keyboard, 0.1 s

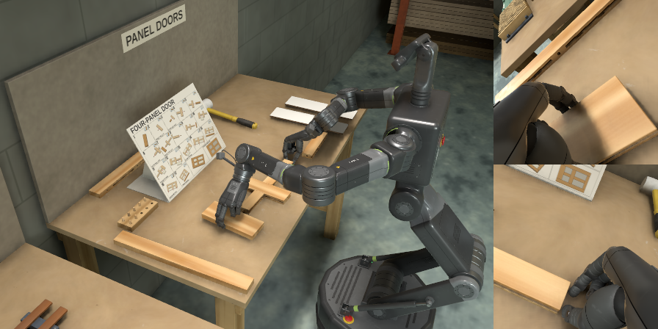R 187 1084 1613, -16 95 -26, -86 0 50, 3, tips 15 33 125, 16 60 126, 6 43 74, -10 40 66, -22 39 59. L -49 1072 1247, 0 100 1, 51 0 86, 73, tips 16 -4 125, 24 -92 125, 6 -92 125, -10 -43 56, -22 -42 51. Base. Camera 1100, 1 57 82, 100 -1 0

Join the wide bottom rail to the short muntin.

R> x1 L> f3 w1 x15
